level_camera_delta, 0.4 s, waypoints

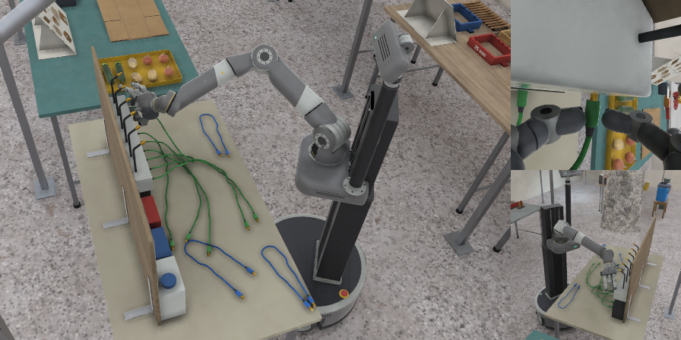R -389 1443 1654, -66 56 50, -24 -79 57, 15, tips 0 -22 159, 30 95 176, 0 16 162, -30 95 176. Base. Camera 2454, 7 73 68, 100 -9 0

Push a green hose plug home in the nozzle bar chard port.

R498503503493479517507t500498499i500528483m500504499r500528482 B500500500
